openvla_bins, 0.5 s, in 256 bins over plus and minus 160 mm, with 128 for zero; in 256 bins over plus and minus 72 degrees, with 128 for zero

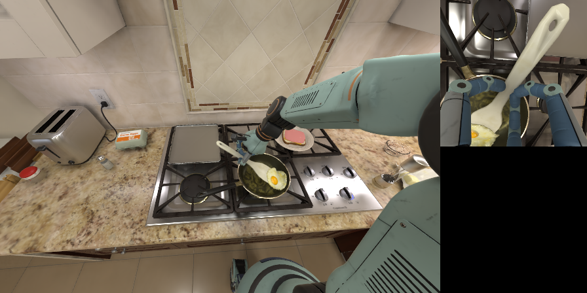R 87 40 601, -36 53 77, 35 -68 64, 10, tips 0 -23 133, 5 6 132, -5 6 133. Base. Head 5 50. Camera 635, 0 -64 -77

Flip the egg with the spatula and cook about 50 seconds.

135 115 109 131 123 132 17 128 128 128 128 128 128 128 128 128 128 128 128 128 128
